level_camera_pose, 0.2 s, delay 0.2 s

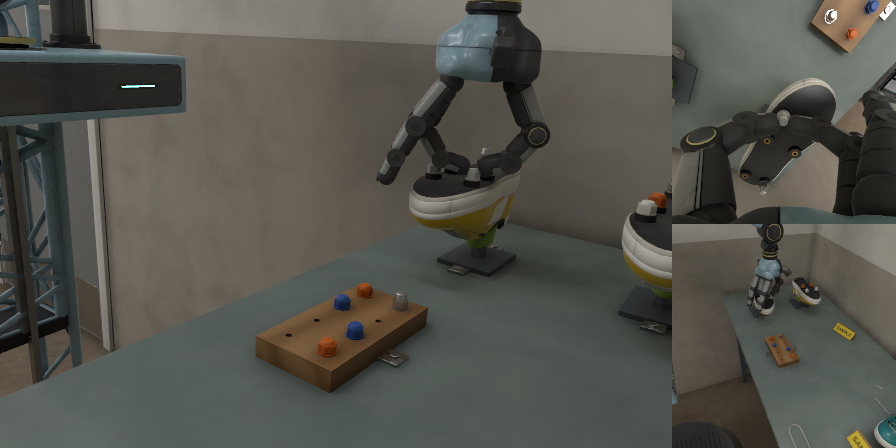R 171 130 662, 1 100 0, -99 0 16, 8, tips 0 -17 158, 30 100 175, 0 14 160, -30 99 175. Camera 1083, 2 30 96, 100 -6 0
R543533415501600500401500516008t500500500i500500500m500500500r500500500

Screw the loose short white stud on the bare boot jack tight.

R542533416500600500406500535000t500504498m500494497
